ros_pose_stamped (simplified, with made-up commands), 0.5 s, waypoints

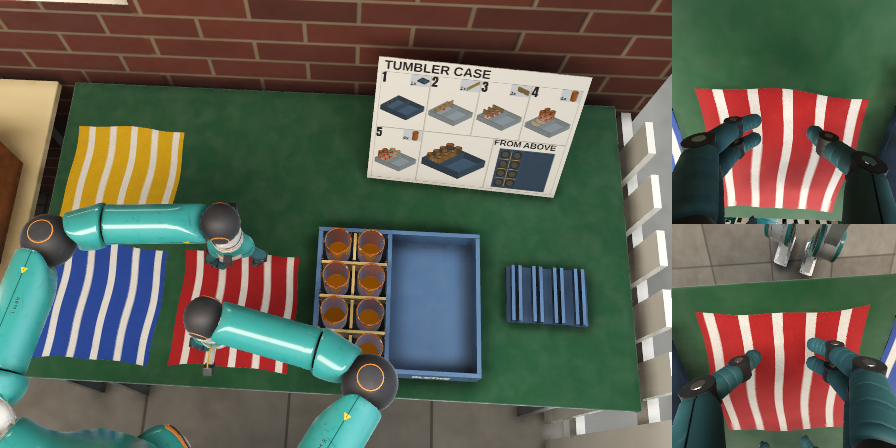R 375 8 62, -1 1 -100, -35 94 1, 50, tips 0 -34 145, 12 33 146, -12 33 147. L 539 62 58, 0 0 -100, 35 -94 0, 50, tips 0 34 146, 12 -33 146, -12 -33 146. Base. Camera 246 -309 1461, 30 15 -94, 41 -91 -1
right_pose: {position: {x: 0.3748, y: 0.0077, z: 0.0620}, orientation: {x: 0.179, y: -0.984, z: -0.003, w: 0.003}}
right_gripper: {position: 0.0498}
right_thumb: {thumb_x: 0.0000, thumb_y: -0.0340, thumb_z: 0.1453}
right_index: {index_x: 0.0115, index_y: 0.0330, index_z: 0.1465}
right_middle: {middle_x: -0.0115, middle_y: 0.0327, middle_z: 0.1466}
left_pose: {position: {x: 0.5394, y: 0.0617, z: 0.0579}, orientation: {x: -0.984, y: -0.180, z: 0.000, w: 0.001}}
left_gripper: {position: 0.0498}
left_thumb: {thumb_x: 0.0000, thumb_y: 0.0340, thumb_z: 0.1457}
left_index: {index_x: 0.0115, index_y: -0.0326, index_z: 0.1463}
left_middle: {middle_x: -0.0115, middle_y: -0.0332, middle_z: 0.1465}
base: {forward: 0.0000, left: 0.0000, turn_left: 0.000}

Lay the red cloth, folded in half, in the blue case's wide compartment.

right_pose: {position: {x: 0.3750, y: 0.0077, z: 0.0212}, orientation: {x: 0.184, y: -0.983, z: -0.003, w: 0.003}}
right_gripper: {position: 0.0497}
right_thumb: {thumb_x: 0.0000, thumb_y: -0.0348, thumb_z: 0.1454}
right_index: {index_x: 0.0115, index_y: 0.0329, index_z: 0.1466}
right_middle: {middle_x: -0.0115, middle_y: 0.0326, middle_z: 0.1466}
left_pose: {position: {x: 0.5389, y: 0.0634, z: 0.0166}, orientation: {x: -0.984, y: -0.180, z: -0.001, w: 0.001}}
left_gripper: {position: 0.0501}
left_thumb: {thumb_x: 0.0000, thumb_y: 0.0342, thumb_z: 0.1458}
left_index: {index_x: 0.0115, index_y: -0.0327, index_z: 0.1462}
left_middle: {middle_x: -0.0115, middle_y: -0.0334, middle_z: 0.1472}
base: {forward: 0.0001, left: -0.0001, turn_left: 0.000}
